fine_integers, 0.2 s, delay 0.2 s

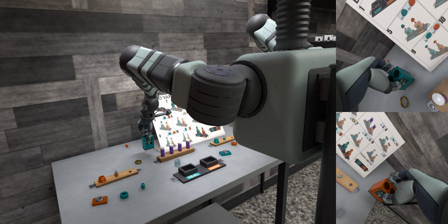R 539 -419 223, 0 0 -100, 100 -6 0, 25, tips 13 20 105, 20 57 105, 5 57 105, -8 36 46. L 645 119 102, -1 0 -100, -100 0 1, 25, tips 13 -20 104, 20 -58 105, 5 -58 105, -9 -36 47. Base. Camera -240 497 451, 85 -48 -24, -50 -86 -7
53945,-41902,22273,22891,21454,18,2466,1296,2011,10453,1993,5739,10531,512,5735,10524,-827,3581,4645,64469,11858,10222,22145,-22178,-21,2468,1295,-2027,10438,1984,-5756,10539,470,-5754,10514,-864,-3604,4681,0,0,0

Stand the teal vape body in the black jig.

51390,-38508,20215,19779,24376,0,972,1462,4012,9869,1869,4707,10247,531,4711,10206,-825,3585,4637,62041,11306,14955,22149,-22187,-11,977,1410,-3988,9837,1868,-4692,10249,442,-4701,10117,-862,-3607,4673,16,3,-2
